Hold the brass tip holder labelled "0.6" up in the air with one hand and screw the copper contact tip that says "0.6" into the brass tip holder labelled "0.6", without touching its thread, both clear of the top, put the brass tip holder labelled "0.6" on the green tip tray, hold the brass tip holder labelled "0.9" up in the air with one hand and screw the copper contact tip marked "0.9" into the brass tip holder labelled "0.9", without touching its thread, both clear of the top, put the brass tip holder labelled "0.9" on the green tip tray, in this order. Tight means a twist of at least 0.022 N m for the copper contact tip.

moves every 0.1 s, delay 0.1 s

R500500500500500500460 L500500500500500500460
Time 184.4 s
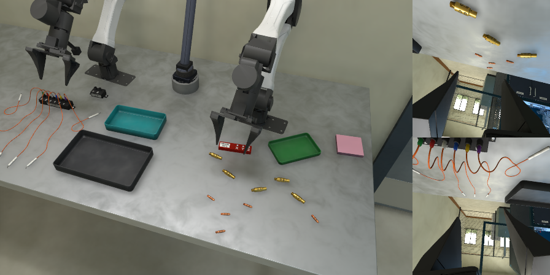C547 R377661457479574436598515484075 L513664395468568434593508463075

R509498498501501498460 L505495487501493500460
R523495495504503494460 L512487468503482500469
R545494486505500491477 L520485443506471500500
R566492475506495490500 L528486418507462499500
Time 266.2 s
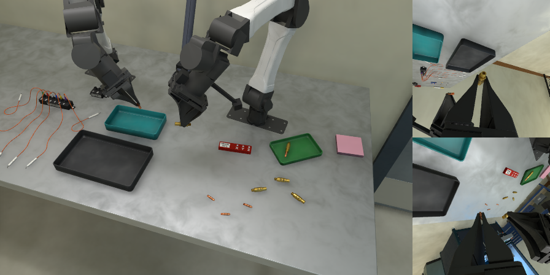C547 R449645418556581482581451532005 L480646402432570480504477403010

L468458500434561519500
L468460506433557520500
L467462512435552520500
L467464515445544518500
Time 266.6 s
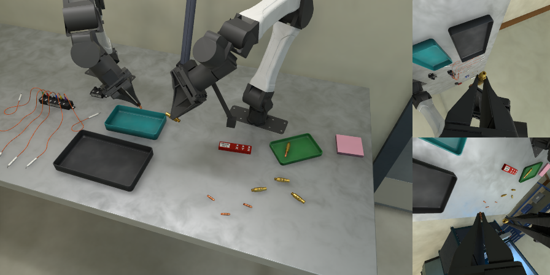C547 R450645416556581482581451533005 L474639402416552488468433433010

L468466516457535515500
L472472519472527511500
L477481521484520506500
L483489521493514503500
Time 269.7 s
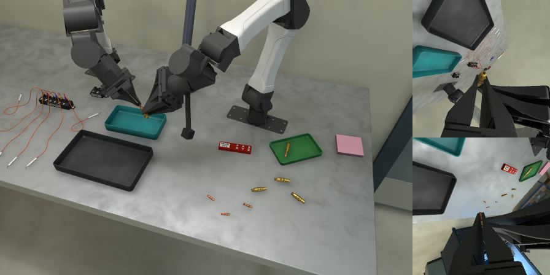C547 R450644416556581482581450530005 L455641409413548514450419470010

R502503498503501496500
R504503499505501492500
R506502500508501486500
R508499500512501478500
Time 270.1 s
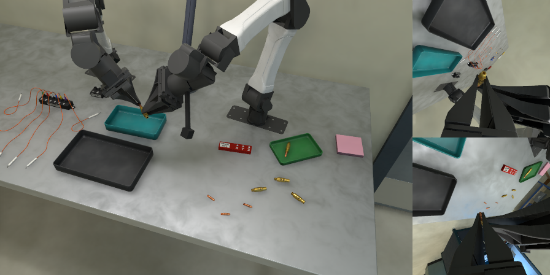C547 R449645417557581483581449529005 L455641410413548514450419470010

R510496499515501470500
R511493495517502462500
R510492492519502457500
R508491489519503454500 L500498501501500501500
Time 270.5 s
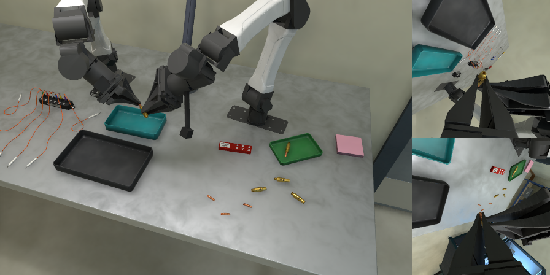C547 R449644417570570490571432521005 L455641410414548515450419470010

R506493488520503454500 L502498498501499501500
R504495488519504458500 L503498496501498501500
R502499489517504464500 L504498493
R501502491514503473500 L505497491500497501500
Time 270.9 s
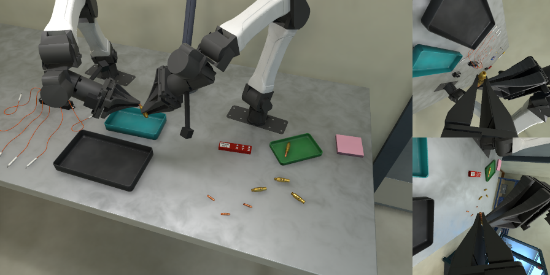C547 R450643415590544497544410506005 L455641409413548514450419470010

R500506493512502481500 L507497487500495501500
R499507495509502488500 L508497484500494501500
L508497482
L507497483499494501500
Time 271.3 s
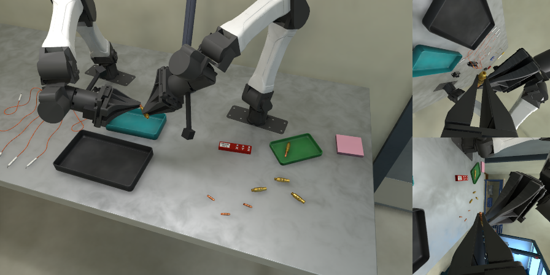C547 R450643414596528498528404498005 L456641408413548514450419468010

hold
hold
hold
R499508498484497506537
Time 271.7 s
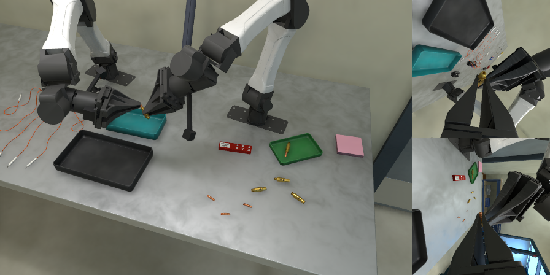C547 R450642413596526498526404496005 L457641408413547514451419468010

R500507497465493513500
R499508493446489521500 L504498488499495500500
R499507489431485527500 L502497494
R498500485421482531500 L501497495
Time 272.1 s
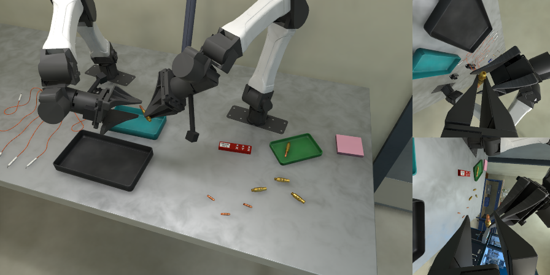C547 R450645413595532497532406513042 L458641406413548511452419467010

R498494483417480532500
R496494480417480532500
R494499480420480533500
R493503478422480534500
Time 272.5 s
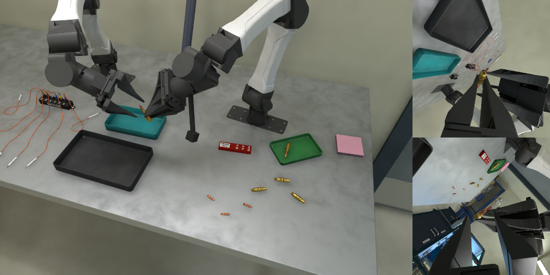C547 R451643412587547485543443570042 L458641406413548511452419467010

R493500477423481535500
R494495476423482536500
R494488476422482536500
R494483476421484537500
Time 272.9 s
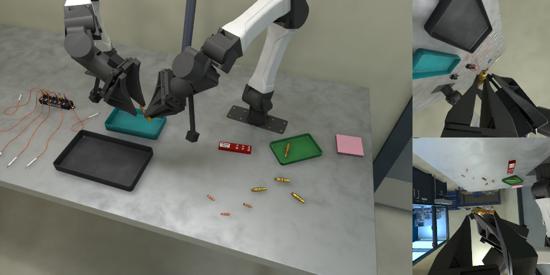C547 R451646411578554469536502593042 L458641405413548511452419467010

R494479476420486537500
R494475476419489538500
R493473478419492539500
R492474479420496540500
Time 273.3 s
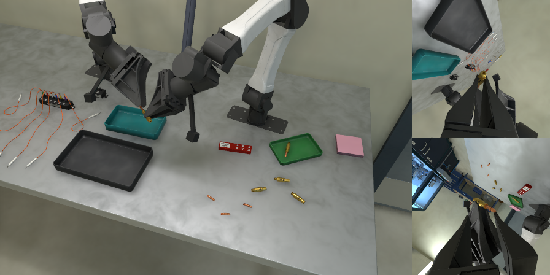C547 R452646410571549449513562578042 L458642405413548510452419467010

R491477482422500541500
R489479487425504540500
R487483493429508539500
R486489497440510534500
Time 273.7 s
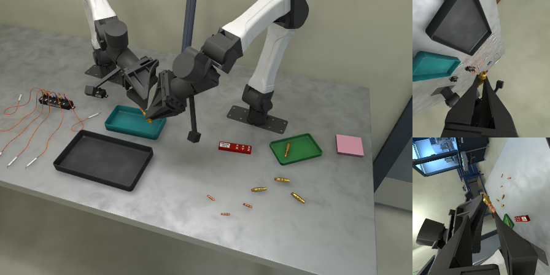C547 R454646409564532430485594530042 L458642404413549508452419467010

R487497498452511528500
R491498499464509521500
R495495501474506514500
R498494502482504509500
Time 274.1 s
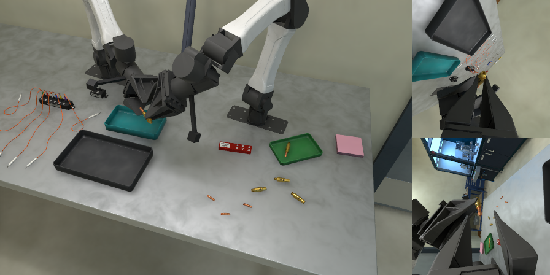C547 R451651409552520417461592497042 L458642404413549508452419467010

R499495502
R500498502493502503500
hold
R500502502
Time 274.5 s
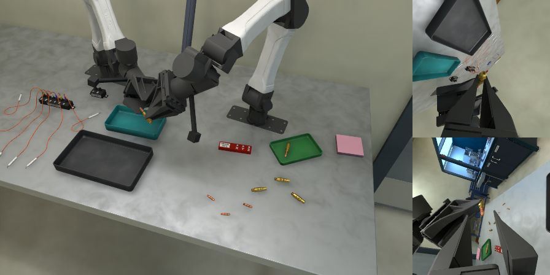C547 R451650409550513414458590489042 L458642404413549508452419467010

hold
R500503501
R499500494498501503500
R499497487497501503500
R499496485497502502500
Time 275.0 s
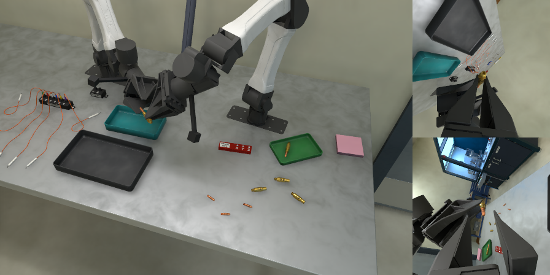C547 R451649409550512414458590489042 L458642404413549508452419467010

hold
R499491488
hold
hold
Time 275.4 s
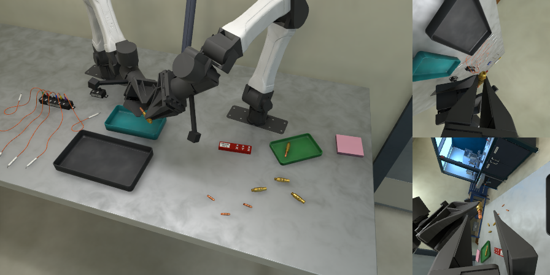C547 R451650407549513414458590490042 L458642404413549508452419467010

hold
R501493496503499485464
R502494497510499469500
R504500500522502450500
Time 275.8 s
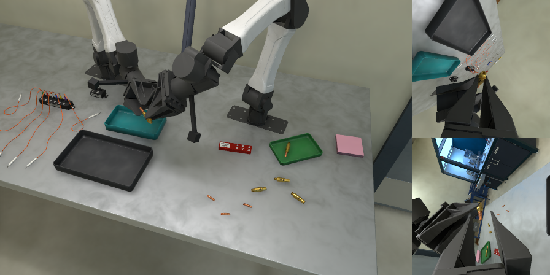C547 R451650406549513414459591491021 L458642404413549508452419467010

R507505504535506435500
R507508506545508424497
R508506508553509417500
R508503509557508412500
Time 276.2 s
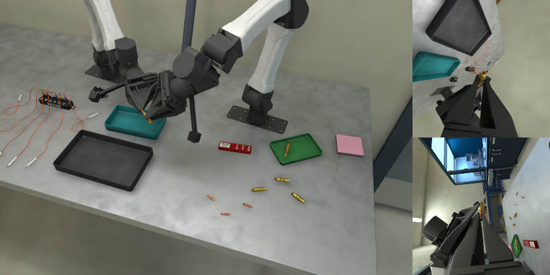C547 R451650407552509415504599512005 L458642404413549508452419466010

R510499510559508410504
R513493511559507408500
R514489510558506407500
R515486508558505407500
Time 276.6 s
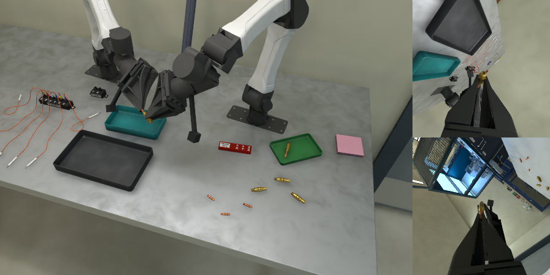C547 R452650408551510415566559546005 L458642404413549509452419466010

R514483505556505406500
R513479502555504406500
R510476501555504406500
R507479500555505407500
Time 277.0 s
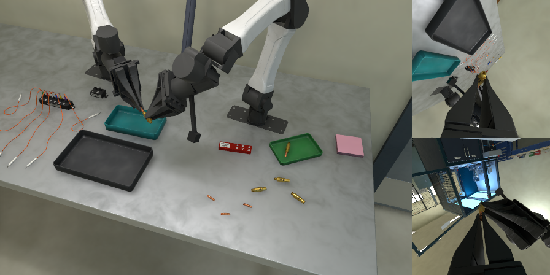C547 R452649409552510415584477549005 L458642404413548509452419466010

R503483500555505407500
R500484498554506407500
R497485496553507409500
R495488496549507414500
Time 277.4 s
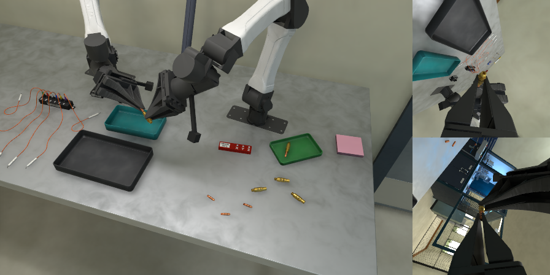C547 R452648408554511417544412517005 L458642404413548509452419466010

R494492495545507422500
R497498496537507438500
R500504498529505455500
R501505499519504470500
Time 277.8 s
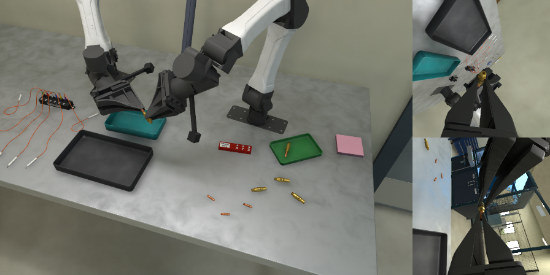C547 R452648407555509417484404479005 L458642404413548509452419466010

hold
hold
R499502498494501511522
R498499498482500531500
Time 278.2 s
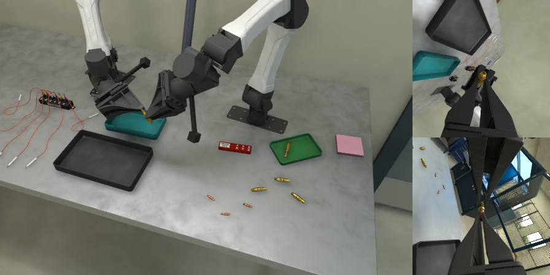C547 R452648407555508417467411469007 L458642404413548509452419466010

R499500499470497551500
R499499500460495567500
R498495499452493578500
R496496498447492585500
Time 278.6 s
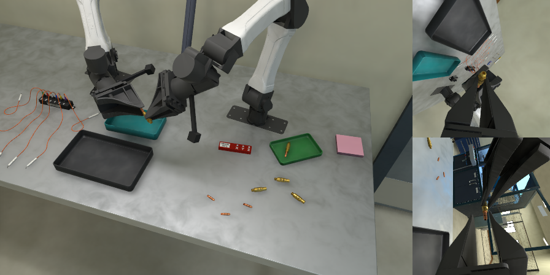C547 R452648407554510417498401487027 L458642404413548509452419466010

R494500498446493589500
R494504498446494592500
R492507499447494593500
R489509499447494594500
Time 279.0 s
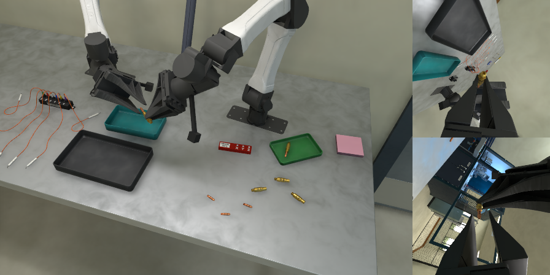C547 R453647408553509416559425530027 L458642404413548509452419466010

R489507496446494594500
R489504492444494593500
R489500491443494593500
R490496492442494592500
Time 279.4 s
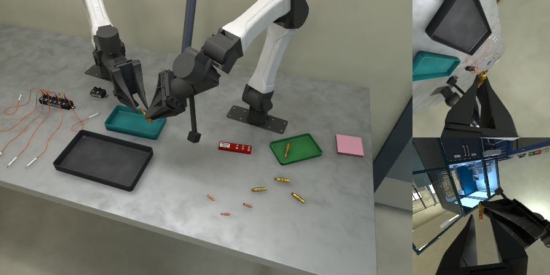C547 R453649408553509415585500553027 L458642404413548509452419466010

R492494494442493591500
R495493495442493591500
R498494496442493590500
R500493498443493588500
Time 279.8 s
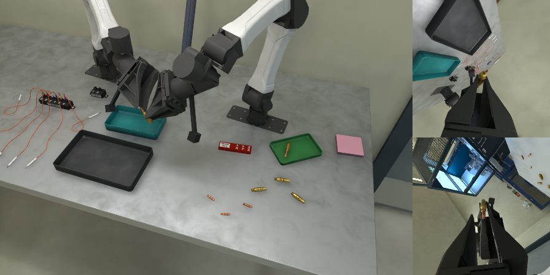C547 R452649407553508416552575540027 L458642404413548509452419466010

R499494498446492583500
R497496498451492575500
R496499499461493561500
R496502499472495545500
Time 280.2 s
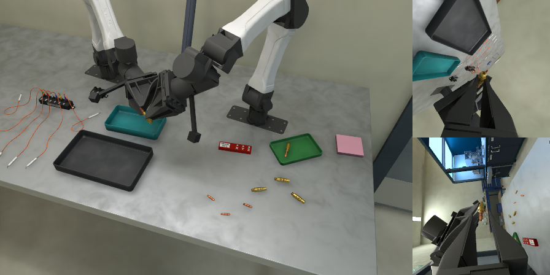C547 R452650406553510416489599505027 L458642404413548509452419466010

R497502500
R498501500488497518500
hold
hold
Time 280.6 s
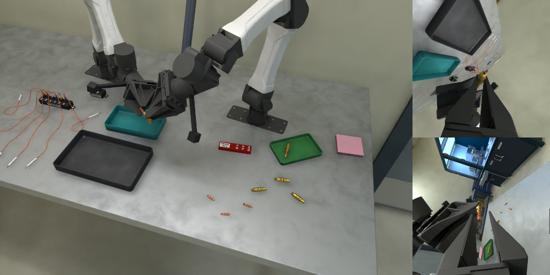C547 R451651406553511416461591487027 L458642404413548509452419466010

R502499501506501488479
R505499501516503472500
R507501503529505453500
R506504504541507437500
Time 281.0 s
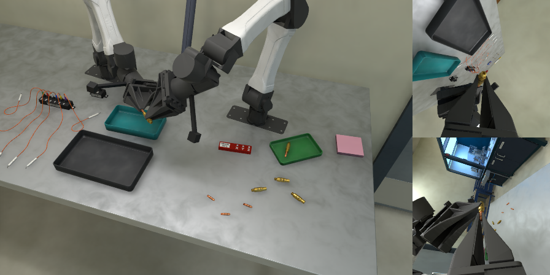C547 R452650406554509416467594489005 L458642404413549509451419466010

R507504505549508425497
R507502506554508417500
R509499507557508412500
R511495508558507409504
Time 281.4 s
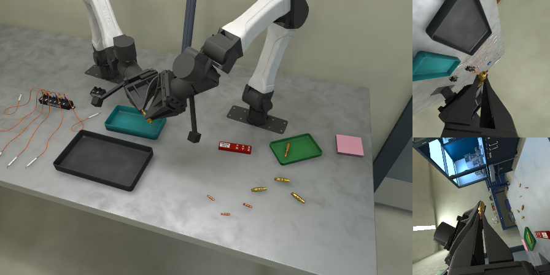C547 R452650407553509416521595523005 L458642404413549509451419466010

R512490509558506408500
R513486509557505407500
R514483506556505406500
R513482503555505406500
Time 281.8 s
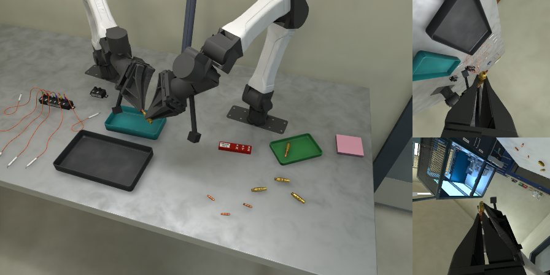C547 R452650408553508415576540551005 L458642404413549509452419466010

R511479501555505406500
R509476499554505406500
R505480499555505406500
R502484498555506406500
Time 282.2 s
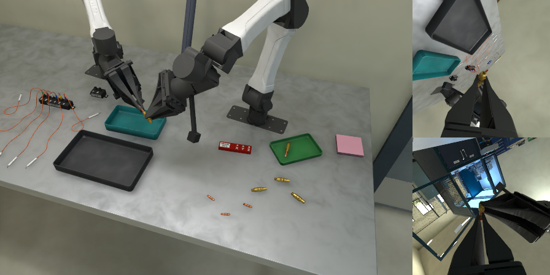C547 R453649408552508415579456544005 L458642405413548509452419466010

R499486497554507407500
R496487495552508409500
R494490495549508414500
R493494495545508422500
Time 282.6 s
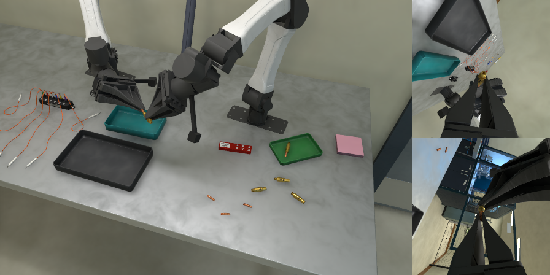C547 R453648407552509415527404506005 L458642404413548509452419466010

R496500496537507438500
R499505498528506455500
R500506499519504470500
R500506499
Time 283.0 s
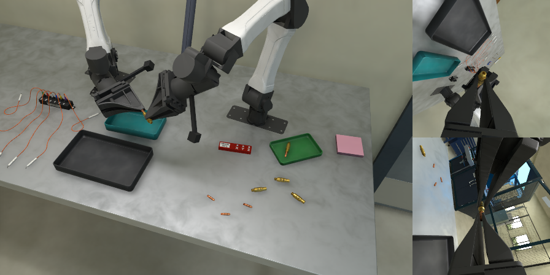C547 R452648406553509416475407474005 L458642404413548509452419466010

hold
R499506499505503494500
hold
hold
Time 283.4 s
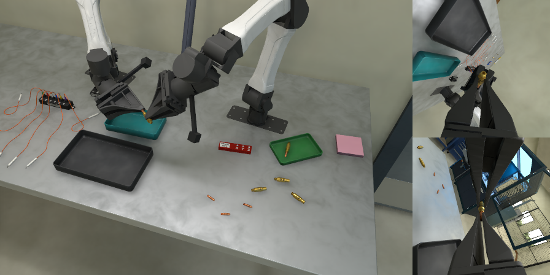C547 R453648406553509416465412468005 L458642404413548509452419466010

R496501497493502513522
R494498495483501528500
R497499497471498547500
R500498500462494564500
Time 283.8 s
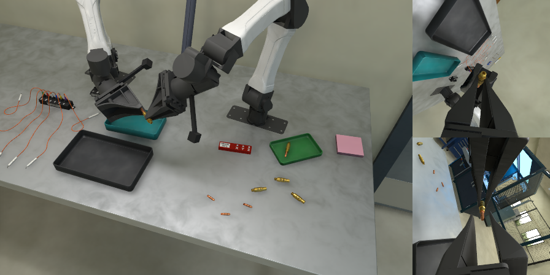C547 R452649406552510415471409471027 L458642404413548509452419466010

R500494499453492576500
R497493499448492585500
R495496498445492590500
R493500498444493593500
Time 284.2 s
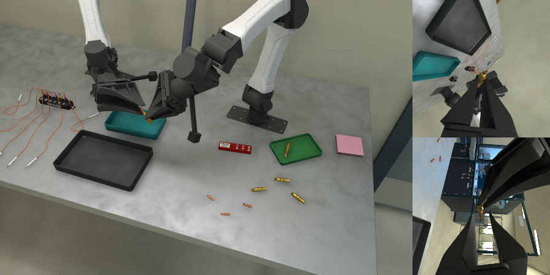C547 R453647407552508415524403506027 L458642404413548509452419466010

R492507500446493595500
R490510501446493596500
R489503499444494595500
R489495496442495594500
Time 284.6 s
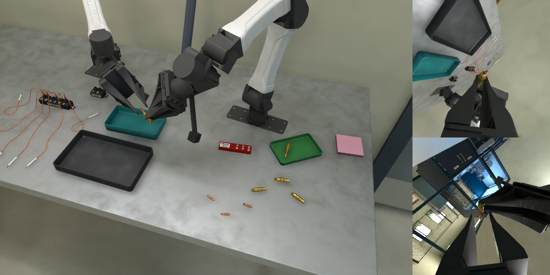C547 R453648408552507415578455544027 L458642404413548509452419466010

R490496494442495594500
R491499494443495594500
R492499495443495594500
R494498496442494593500
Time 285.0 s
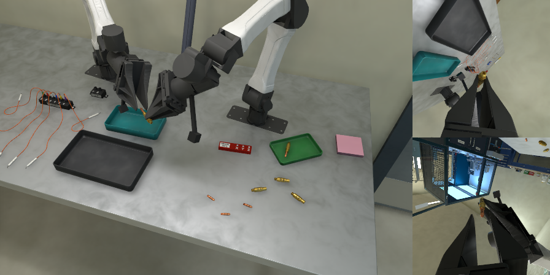C547 R453648408553507416576539551027 L458642404413548509452419466010

R496497496442494592500
R498496497443494591500
R498495498445493585500
R498495498450493577500
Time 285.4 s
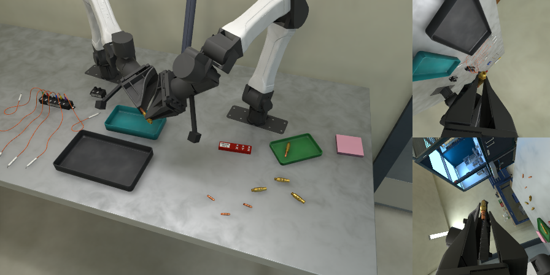C547 R452650407554509416521595524027 L458642404413548509452419466010

R497498499460494562500
R496502499471495546500
R497502500
hold
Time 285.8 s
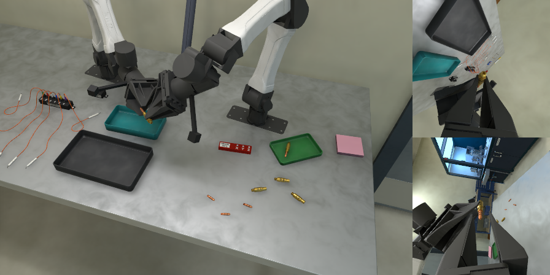C547 R452651406553511416469595492027 L458642404413548509452419466010

hold
hold
R502499501506501488479
R503499500516503472500
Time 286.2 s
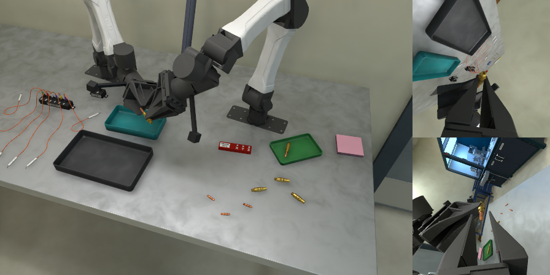C547 R451650406553510416461591486025 L458642404413548509452419466010

R505502502529505454500
R505505503541507437497
R505505504549508425500
R506504505555508417500
